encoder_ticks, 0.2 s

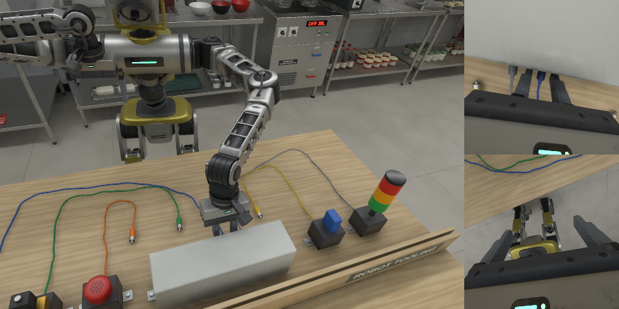R joints 121 41 -81 133 128 -95 95, 241 -116 252, 0 0 -100, 0 -100 0, 110. L joints 94 25 -107 62 -88 70 -134, 609 187 51, 20 2 -98, 14 -99 1, 32. Torso joints 405. Base. Camera 989 98 687, -72 17 -67, 18 98 6
3428,2514,1127,3557,3499,972,3131,110,3116,2334,829,2758,1050,2840,527,32,405,0,0,2048

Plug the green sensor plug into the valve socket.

3427,2514,1125,3560,3496,974,3132,110,3150,2347,813,2833,1045,2842,582,32,407,0,0,2048
